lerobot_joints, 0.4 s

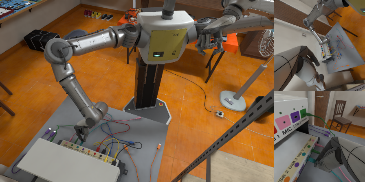R joints 79 82 -120 105 -127 67 6, 471 -562 62, 44 -10 -89, -46 -88 -13, 0, tips 17 43 135, 17 59 136, 7 47 76, -11 44 68. L joints 102 69 -45 139 107 -66 -3, 431 50 558, 52 -2 -85, 12 99 5, 16, tips 16 -28 122, 17 -74 124, 7 -47 80, -11 -44 72. Torso joints 769. Base. Camera 879 -369 923, -63 17 -76, 21 98 4
{"right_j1.pos": 79.0, "right_j2.pos": 81.6, "right_j3.pos": -120.2, "right_j4.pos": 105.0, "right_j5.pos": -126.6, "right_j6.pos": 66.8, "right_j7.pos": 6.2, "right_grip.pos": 0, "right_thumb_x.pos": 17.3, "right_thumb_y.pos": 43.0, "right_thumb_z.pos": 134.6, "right_index_x.pos": 17.5, "right_index_y.pos": 58.9, "right_index_z.pos": 135.6, "right_middle_x.pos": 7.0, "right_middle_y.pos": 47.4, "right_middle_z.pos": 76.2, "right_ring_x.pos": -10.9, "right_ring_y.pos": 43.9, "right_ring_z.pos": 67.7, "left_j1.pos": 102.3, "left_j2.pos": 69.4, "left_j3.pos": -45.0, "left_j4.pos": 138.7, "left_j5.pos": 106.7, "left_j6.pos": -65.6, "left_j7.pos": -2.7, "left_grip.pos": 16, "left_thumb_x.pos": 15.9, "left_thumb_y.pos": -27.8, "left_thumb_z.pos": 122.2, "left_index_x.pos": 17.4, "left_index_y.pos": -73.7, "left_index_z.pos": 123.8, "left_middle_x.pos": 7.1, "left_middle_y.pos": -46.8, "left_middle_z.pos": 80.1, "left_ring_x.pos": -10.9, "left_ring_y.pos": -43.8, "left_ring_z.pos": 71.6, "t1.pos": 769.5, "forward.pos": 0.0, "left.pos": 0.0, "turn_left.pos": 0.0}

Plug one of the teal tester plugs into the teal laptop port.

{"right_j1.pos": 79.0, "right_j2.pos": 81.2, "right_j3.pos": -119.9, "right_j4.pos": 103.4, "right_j5.pos": -126.3, "right_j6.pos": 66.2, "right_j7.pos": 5.4, "right_grip.pos": 0, "right_thumb_x.pos": 17.8, "right_thumb_y.pos": 50.5, "right_thumb_z.pos": 132.0, "right_index_x.pos": 18.4, "right_index_y.pos": 51.3, "right_index_z.pos": 132.7, "right_middle_x.pos": 7.0, "right_middle_y.pos": 47.4, "right_middle_z.pos": 76.3, "right_ring_x.pos": -10.9, "right_ring_y.pos": 43.9, "right_ring_z.pos": 67.9, "left_j1.pos": 102.2, "left_j2.pos": 69.2, "left_j3.pos": -45.2, "left_j4.pos": 138.5, "left_j5.pos": 106.5, "left_j6.pos": -65.6, "left_j7.pos": -2.9, "left_grip.pos": 16, "left_thumb_x.pos": 16.3, "left_thumb_y.pos": -28.0, "left_thumb_z.pos": 122.2, "left_index_x.pos": 17.7, "left_index_y.pos": -73.3, "left_index_z.pos": 123.8, "left_middle_x.pos": 7.1, "left_middle_y.pos": -46.8, "left_middle_z.pos": 80.2, "left_ring_x.pos": -10.9, "left_ring_y.pos": -43.8, "left_ring_z.pos": 70.8, "t1.pos": 769.5, "forward.pos": 0.0, "left.pos": 0.0, "turn_left.pos": 0.0}
